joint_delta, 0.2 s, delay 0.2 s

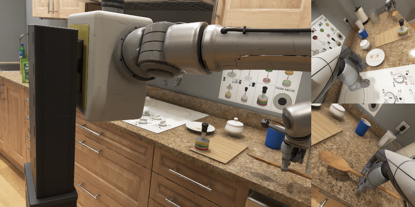R joints 75 80 -96 107 -117 29 -139, 573 -305 54, 0 0 -100, 94 35 0, 0, tips 18 39 122, 19 61 124, 7 49 68, -11 47 60. L joints 42 98 -43 128 98 -45 -2, 532 365 207, 0 0 -100, -70 71 0, 32, tips 15 -27 134, 25 -75 135, 7 -75 135, -12 -75 132. Torso joints 813. Base. Camera -211 -722 424, 51 83 -25, 86 -50 10

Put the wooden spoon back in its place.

R467482515489445505554500t498507498i501495497m500499501r500500500 L500500500500500500500501t500500500 B500500500
